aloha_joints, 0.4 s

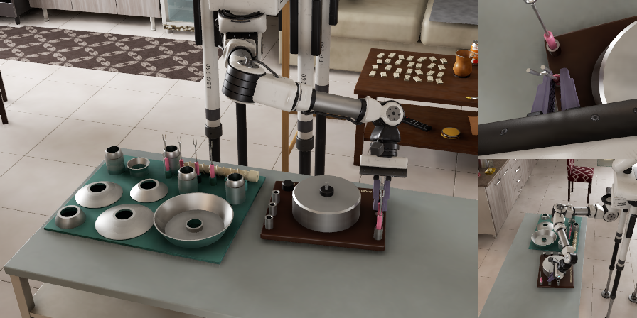R joints -13 100 -105 104 -117 86 115, 590 457 76, 57 7 -82, 12 -99 0, 9. Torso joints 668. Base. Camera 1915 576 1024, -80 -29 -53, -32 95 -4
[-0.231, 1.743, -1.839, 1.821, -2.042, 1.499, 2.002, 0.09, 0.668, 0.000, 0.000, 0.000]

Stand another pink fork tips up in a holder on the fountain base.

[-0.231, 1.741, -1.841, 1.819, -2.038, 1.498, 1.999, 0.21, 0.668, 0.000, 0.000, 0.000]
